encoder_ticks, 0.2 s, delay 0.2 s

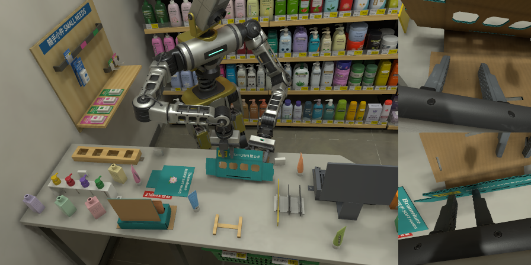R joints 91 43 -100 99 89 -81 -83, 455 -182 114, 1 0 -100, 65 76 1, 25. L joints 30 18 -58 87 -142 28 -4, 498 -73 17, 52 -72 -46, -81 -59 0, 46. Torso joints 466. Base. Camera 1183 -550 1027, -69 25 -68, 47 87 -15
3078,2534,915,3180,3056,1131,1104,25,2393,2251,1392,3042,437,2364,1998,46,466,0,0,2048

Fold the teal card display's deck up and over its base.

3066,2523,883,3138,3053,1167,1091,25,2394,2250,1389,3037,435,2381,2001,46,461,0,0,2048
